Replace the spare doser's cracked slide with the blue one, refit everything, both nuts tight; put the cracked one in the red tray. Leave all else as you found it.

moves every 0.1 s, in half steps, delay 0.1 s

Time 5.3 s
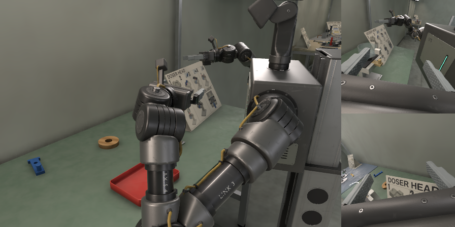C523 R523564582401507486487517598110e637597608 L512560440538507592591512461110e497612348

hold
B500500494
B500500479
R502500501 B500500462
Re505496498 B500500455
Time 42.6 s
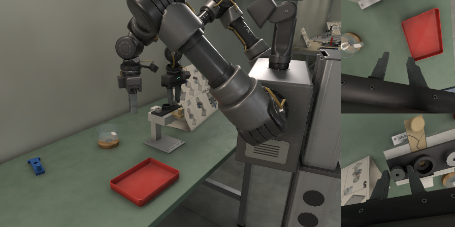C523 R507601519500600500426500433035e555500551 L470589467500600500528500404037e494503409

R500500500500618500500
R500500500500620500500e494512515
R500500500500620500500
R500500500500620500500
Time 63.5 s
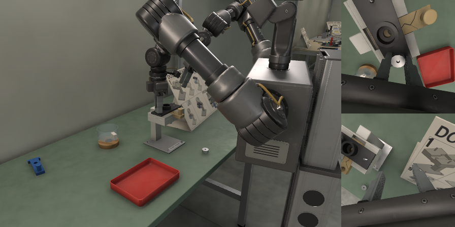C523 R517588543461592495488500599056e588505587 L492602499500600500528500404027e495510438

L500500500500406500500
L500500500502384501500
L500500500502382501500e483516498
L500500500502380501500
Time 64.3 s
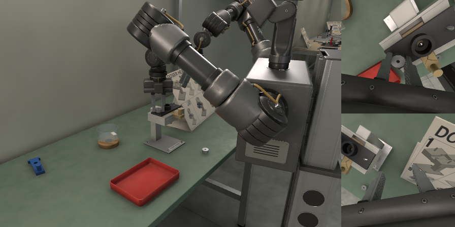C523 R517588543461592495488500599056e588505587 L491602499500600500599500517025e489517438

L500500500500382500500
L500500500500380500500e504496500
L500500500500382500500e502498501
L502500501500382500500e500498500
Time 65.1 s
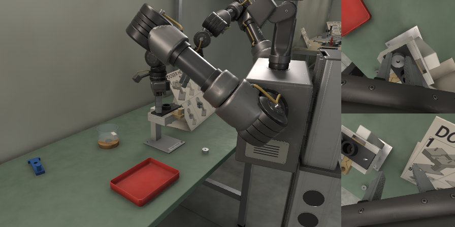C523 R517588543461592495488500599056e588505587 L491602499500600500473500596025e488518438

L502500501500380500500e504496502
L502500501500380500500e502500501
R500500500 L502500501500380500500e499502502
L502500501500380500500e502498501
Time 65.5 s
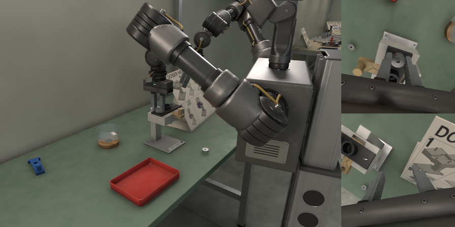C523 R517588543461592495488500599056e588505587 L491602499500600500410500545025e488517438

L502500501500380500500
L501500503500380500500e499502502
L501500503500390500510e502498501
L501500503500428500500
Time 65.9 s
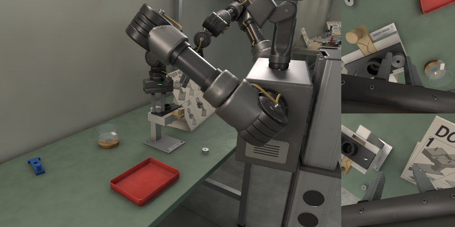C523 R517588543461592495488500599056e588505587 L492602499500600500407500464025e488518438

hold
hold
L499498497
L499498497
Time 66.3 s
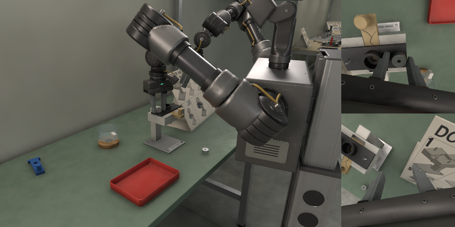C523 R517588543461592495488500599056e588505587 L492602499500600500417500444035e488518438

hold
hold
L500500500499546502500
L500500500500592500500
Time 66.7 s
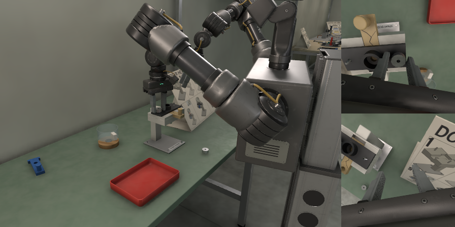C523 R517588543461592495488500599056e588505587 L491602499500600500416500446035e488518438

L501500498500616500500e519478499
L501500498500618500500
L500498500500620500500
L500500500500620500500e520478502
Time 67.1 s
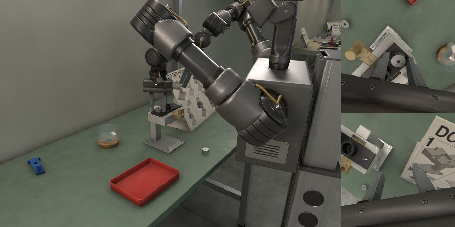C523 R517588543461592495488500599056e588505587 L492602499500600500403500523035e491514438

L500500500500618500500
L500500500500618500500
L500498500500620500500
L500500500500620500500e525478505
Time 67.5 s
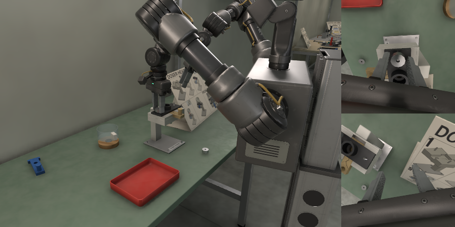C523 R517588543461592495488500599056e588505587 L492602499500600500452500587035e495510438

L500500500500618500500
L501500498500618500500
L501498498500618500500
L500498500500620500500e527480506
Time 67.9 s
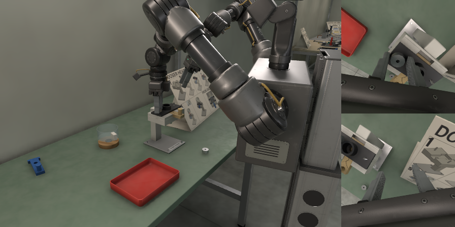C523 R517588543461592495488500599056e588505587 L492602499500600500532500595035e499506439

L500500500500620500500
L500500500500620500500
L500500500500620500500e508494502
L500498500500620500500e496502498
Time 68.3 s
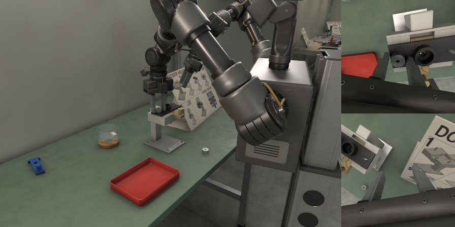C523 R517588543461592495488500599056e588505587 L492602499500600500592500539035e504503440

L498500499500618500500
L500500500500618500500e498500499
L500500500500620500500
L500500500500620500500e498500499
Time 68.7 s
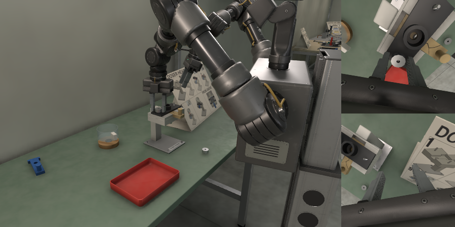C523 R517588543461592495488500599056e588505587 L492602499500600500591500458035e505503440

L500500500500620500500e500500500
L500500500498620499500e496504500
L500500500498618499500
L500500500500612500500
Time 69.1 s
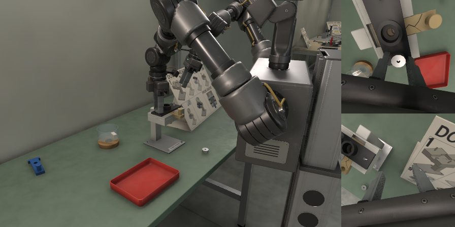C523 R517588543461592495488500599056e588505587 L491602499500600500530500404035e504503440

L500498500500572500500
L501498498500530500500
hold
L498500499500500500481
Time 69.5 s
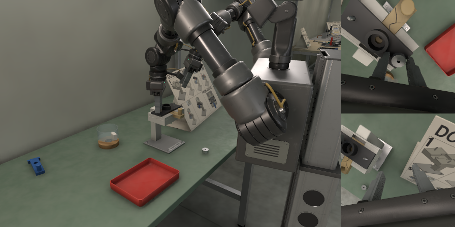C523 R517588543461592495488500599056e588505587 L492602499500600500487500401035e506502441

L500500500
hold
hold
hold
